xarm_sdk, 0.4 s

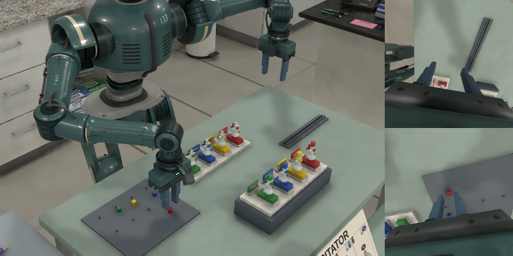R 531 -192 44, 0 0 -100, 20 -98 0, 25. L 340 344 187, 0 -1 -100, 98 19 0, 60. Base. Camera 1382 -754 946, -67 50 -55, 59 81 1
right.set_servo_cartesian([530.5, -192.0, 44.2, -179.8, 0.1, 11.3])
right.set_gripper_position(192)
left.set_servo_cartesian([339.6, 344.0, 187.0, 179.8, 0.6, 100.9])
left.set_gripper_position(467)
base.move(0.0, 0.0, 0.0)

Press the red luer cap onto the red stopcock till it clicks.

right.set_servo_cartesian([530.5, -191.9, 33.4, -179.9, 0.0, 11.3])
base.move(-0.2, 0.1, 0.0)
